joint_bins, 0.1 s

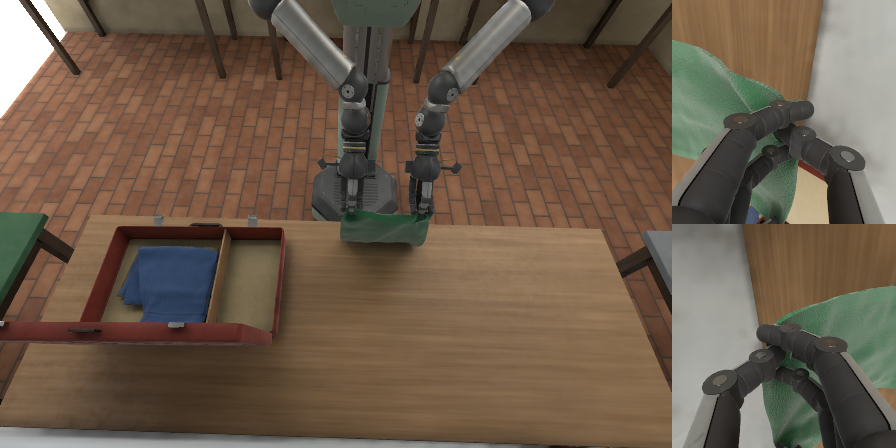R joints 101 10 -124 79 -45 -25 -21, 759 -56 333, 70 0 -72, -72 -1 -70, 0, tips 0 -7 144, 23 -13 139, 0 10 148, -23 -5 143. L joints 103 22 -125 85 -40 -26 -28, 763 134 338, 70 0 -71, 71 1 70, 0, tips 0 2 141, 23 15 138, 0 -15 148, -23 8 141. Torso joints 934. Base. Camera 1273 -83 1100, -51 -1 -86, -4 100 1

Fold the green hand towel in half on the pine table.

123 125 126 119 133 130 124 0 128 128 128 128 128 128 128 128 128 128 128 128 120 127 133 119 130 128 120 0 128 128 128 128 128 128 128 128 128 128 128 128 128 128 128 128
